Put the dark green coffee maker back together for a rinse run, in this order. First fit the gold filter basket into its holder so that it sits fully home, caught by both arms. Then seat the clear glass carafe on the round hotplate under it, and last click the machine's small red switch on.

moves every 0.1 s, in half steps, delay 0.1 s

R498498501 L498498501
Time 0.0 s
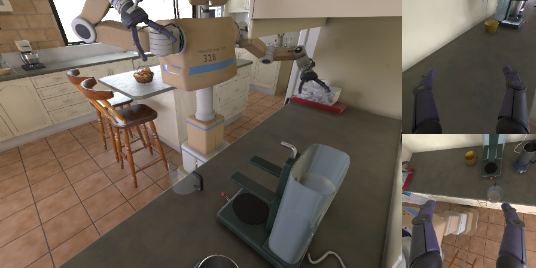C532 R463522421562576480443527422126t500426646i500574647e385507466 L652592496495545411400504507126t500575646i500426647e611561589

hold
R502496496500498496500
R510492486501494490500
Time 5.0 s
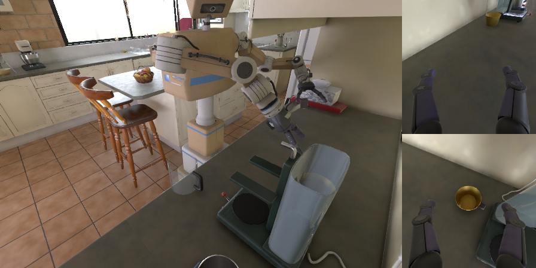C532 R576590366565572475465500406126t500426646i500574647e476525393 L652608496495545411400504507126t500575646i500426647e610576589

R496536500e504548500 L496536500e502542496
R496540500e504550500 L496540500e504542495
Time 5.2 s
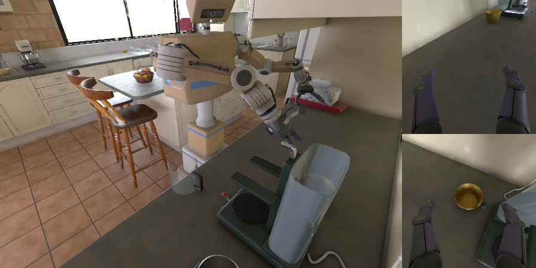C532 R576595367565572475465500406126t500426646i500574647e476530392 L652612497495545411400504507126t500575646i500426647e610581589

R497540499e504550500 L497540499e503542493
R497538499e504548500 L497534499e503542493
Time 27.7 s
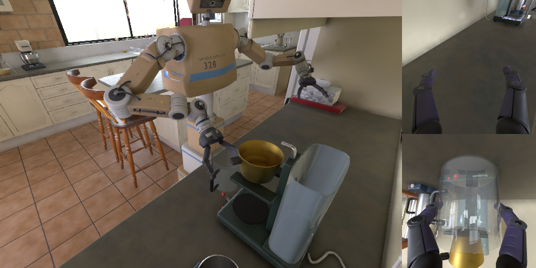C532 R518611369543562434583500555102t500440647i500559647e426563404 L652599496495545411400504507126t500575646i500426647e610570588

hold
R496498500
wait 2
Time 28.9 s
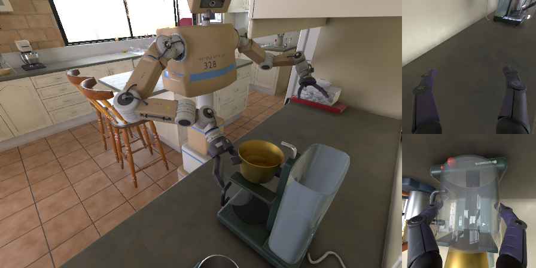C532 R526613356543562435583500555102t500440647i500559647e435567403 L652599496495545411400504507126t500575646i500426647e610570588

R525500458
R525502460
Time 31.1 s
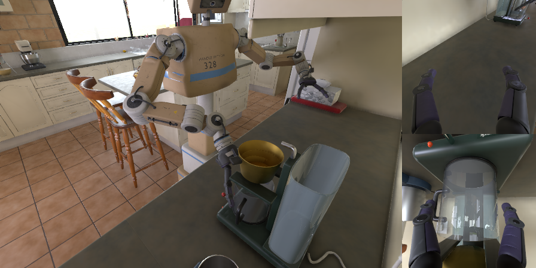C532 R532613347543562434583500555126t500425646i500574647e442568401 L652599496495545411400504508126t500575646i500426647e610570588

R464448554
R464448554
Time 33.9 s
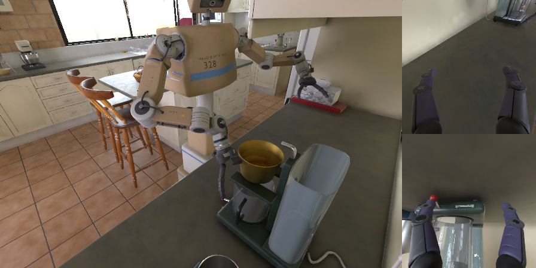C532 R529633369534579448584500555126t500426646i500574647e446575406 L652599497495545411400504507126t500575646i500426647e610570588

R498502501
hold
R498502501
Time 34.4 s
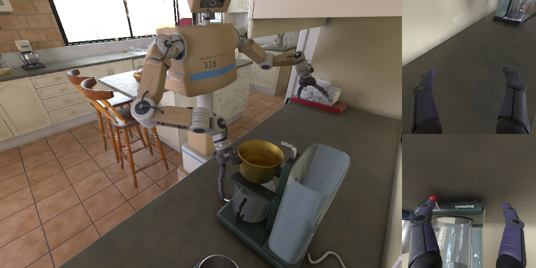C532 R529633369533579448584501555126t500425646i500574647e446575406 L652599497495545411400504507126t500575646i500426647e610570588

R492482505498500497500
R484460512494500494500
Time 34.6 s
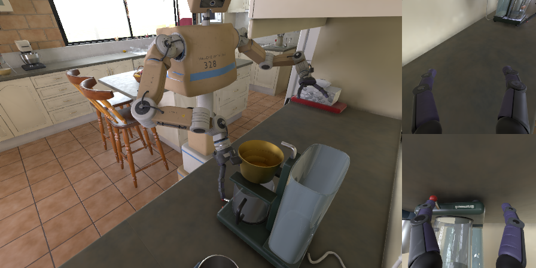C532 R529633369533579448584501555126t500425646i500574647e446575406 L652599497495545411400504507126t500575646i500426647e610570588

R476440522490500492500
R469428529486500490500
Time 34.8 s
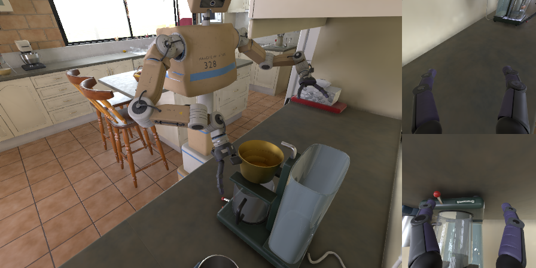C532 R528628371535576446583500555126t500426646i500574647e444574406 L652599496495545411400504508126t500575646i500426647e610570588

R462426534482500487500
R460426538481500486500
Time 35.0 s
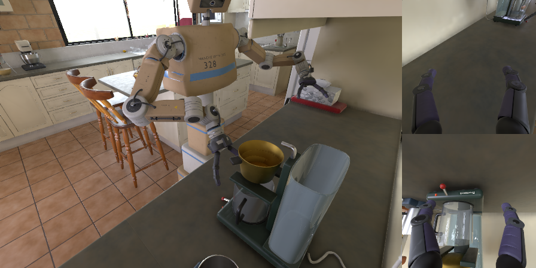C532 R524620374538572442583500555126t500426646i500574647e439573406 L652599497495545411400504508126t500575646i500426647e610570588

R465436534484500489500e455458489
R476454525487500491500e474440478
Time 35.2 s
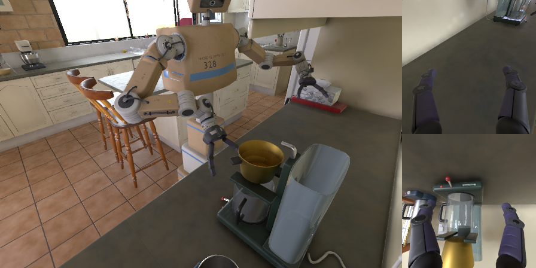C532 R520613378542565437583500555126t500426646i500574647e433569405 L652599497495545411400504508126t500575646i500426647e610570588

R484474512e486454478
Re495482492
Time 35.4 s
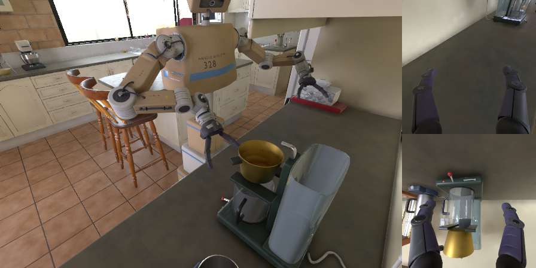C532 R518609381543562434583500555126t500426646i500574647e430563403 L652599497495545411400504507126t500575646i500426647e610570588

hold
hold
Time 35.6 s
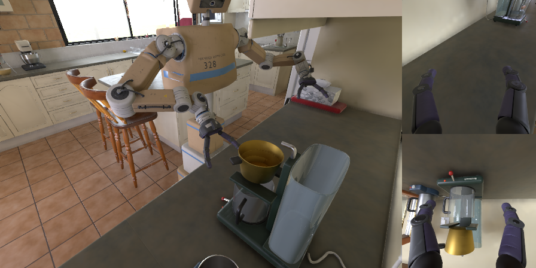C532 R518608381544562434583500555126t500426646i500574647e429561402 L652599496495545411400504508126t500575646i500426647e610570588

hold
hold
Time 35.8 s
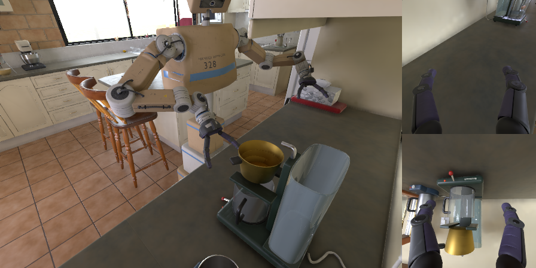C532 R518608381544562434583500555126t500426646i500574647e429561402 L652599496495545411400504508126t500575646i500426647e610570588

hold
hold
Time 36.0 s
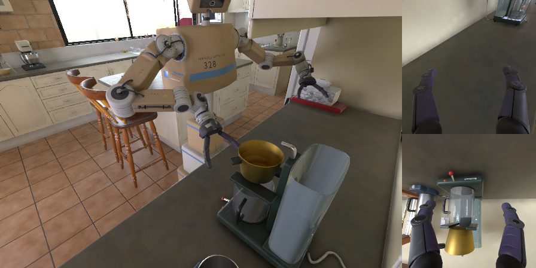C532 R518608381544562434583500555126t500426646i500574647e429561402 L652599496495545411400504508126t500575646i500426647e610570588

hold
hold
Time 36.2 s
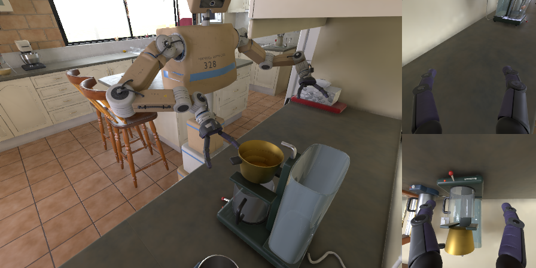C532 R518608381544562434583500555126t500426646i500574647e429561402 L652599496495545411400504508126t500575646i500426647e610570588

done
